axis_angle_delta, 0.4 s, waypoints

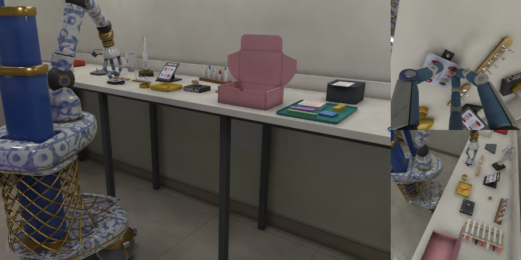R 507 -29 846, 18 -8 -98, 90 -39 20, 20, tips 0 -36 146, 8 4 147, -7 4 147. Base. Camera -1297 -922 1153, 92 24 -30, 24 -97 -1

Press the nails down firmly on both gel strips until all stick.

position: -0.7 -1.0 0.1; gripper: 1.9; thumb: 0.0 0.0 0.0; index: 0.0 0.0 0.0; middle: 0.1 0.0 0.0
